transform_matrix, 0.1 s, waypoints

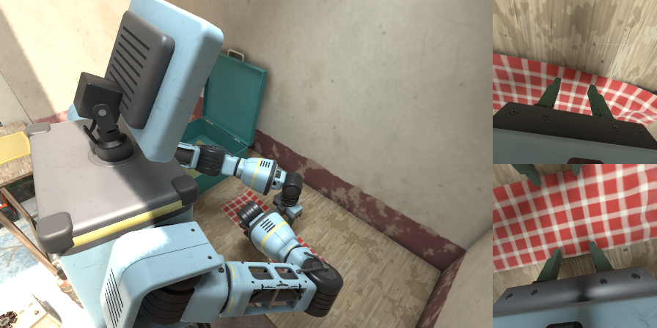R 365 -66 39, 28 2 -96, 9 -100 0, 52. L 494 -53 42, -5 0 -100, 8 -100 0, 52. Base. Camera -10 -488 924, 43 61 -66, 83 -56 2
right matrix: 0.957 0.087 0.277 0.365 0.084 -0.996 0.022 -0.066 0.277 0.002 -0.961 0.039; gripper: 0.052
left matrix: 0.995 0.080 -0.051 0.494 0.080 -0.997 -0.003 -0.053 -0.051 -0.002 -0.999 0.042; gripper: 0.052
base: 0.000 0.000 0.000

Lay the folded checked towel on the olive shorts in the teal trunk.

right matrix: 0.957 0.088 0.277 0.366 0.082 -0.996 0.031 -0.069 0.279 -0.007 -0.960 0.026
left matrix: 0.996 0.075 -0.046 0.495 0.075 -0.997 -0.008 -0.058 -0.046 0.004 -0.999 0.028
